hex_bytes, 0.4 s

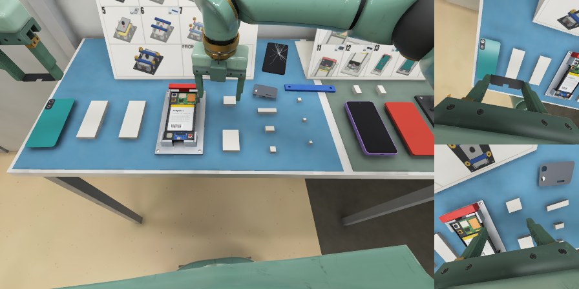R 6 372 367, -1 100 0, 99 1 -12, 82. L -356 274 326, 0 100 0, 100 0 2, 67. Base. Camera 1258, 0 86 51, 100 0 0

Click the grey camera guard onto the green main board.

A66BC18047F08029254028008008008008008006CB800800800
